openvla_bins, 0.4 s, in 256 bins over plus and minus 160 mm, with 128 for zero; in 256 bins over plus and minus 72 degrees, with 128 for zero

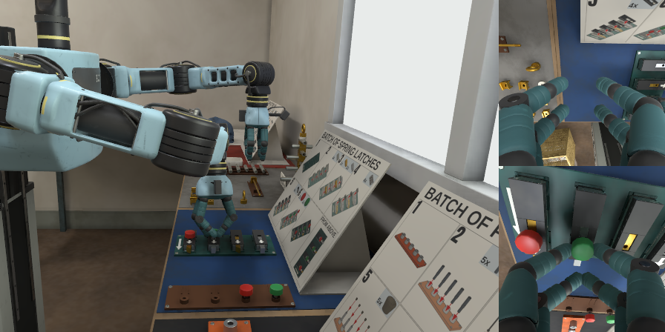R -80 154 919, 2 100 0, 97 -2 26, 18, tips 18 -16 131, 19 18 131, -19 6 127, -19 -5 127. L 16 -34 1117, -4 97 23, 10 23 -97, 30, tips 19 23 131, 19 -23 131, -19 -23 131, -19 23 131. Base. Camera 419, 4 -97 -24

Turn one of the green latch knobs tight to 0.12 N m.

117 127 132 124 214 149 8 128 128 128 128 128 128 128 128 128 128 128 128 128 128 128 128 128 128 68 128 128 128 128 128 128 128 128 128 128 128 128 128 128 128
